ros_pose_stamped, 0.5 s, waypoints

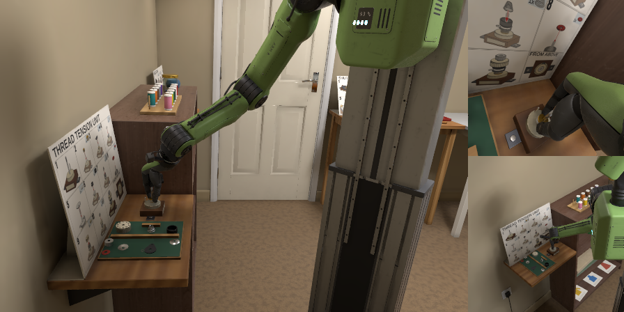R 311 -505 50, 6 2 -100, -10 -99 -3, 5, tips 15 33 124, 16 61 125, 6 45 62, -10 44 56. Base. Camera 848 272 516, -71 -61 -34, -66 75 4
pose: {position: {x: 0.3106, y: -0.5052, z: 0.0501}, orientation: {x: -0.998, y: 0.051, z: -0.030, w: 0.012}}
gripper: {position: 0.0052}
thumb: {thumb_x: 0.0152, thumb_y: 0.0328, thumb_z: 0.1244}
index: {index_x: 0.0158, index_y: 0.0608, index_z: 0.1254}
middle: {middle_x: 0.0064, middle_y: 0.0452, middle_z: 0.0624}
ring: {ring_x: -0.0101, ring_y: 0.0436, ring_z: 0.0563}
base: {forward: 0.0000, left: 0.0000, turn_left: 0.000}

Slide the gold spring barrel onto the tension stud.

pose: {position: {x: 0.3106, y: -0.5050, z: 0.0466}, orientation: {x: -0.998, y: 0.051, z: -0.032, w: 0.015}}
gripper: {position: 0.0000}
thumb: {thumb_x: 0.0161, thumb_y: 0.0389, thumb_z: 0.1223}
index: {index_x: 0.0163, index_y: 0.0549, index_z: 0.1234}
middle: {middle_x: 0.0064, middle_y: 0.0446, middle_z: 0.0631}
ring: {ring_x: -0.0100, ring_y: 0.0434, ring_z: 0.0564}
